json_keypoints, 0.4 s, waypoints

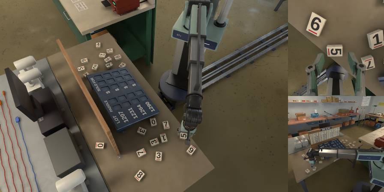R 820 229 63, 0 0 -100, 28 -96 0, 58. Base. Camera 1271 192 1100, -47 -23 -85, -44 90 0
{"arm": {"points": [819.4, 228.5, 182.9, 808.6, 266.1, 63.0, 830.7, 191.4, 62.8]}, "base": [0.0, 0.0, 0.000]}

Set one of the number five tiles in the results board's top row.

{"arm": {"points": [814.0, 231.2, 142.1, 802.6, 268.6, 22.1, 824.1, 193.6, 22.1]}}
